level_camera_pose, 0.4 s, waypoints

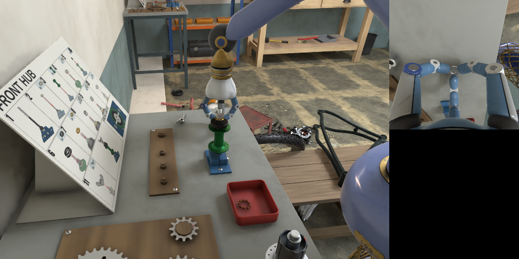R 73 437 744, 1 100 0, 84 0 -54, 18, tips 0 -18 132, 14 8 133, -16 8 133. Base. Camera 451, -1 53 85, 100 1 0
R518609436501600500584500446018t500500500i500500500m500500500 B500500500

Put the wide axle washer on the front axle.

R518575433501600501587499451003t500503498i495497496m505497497
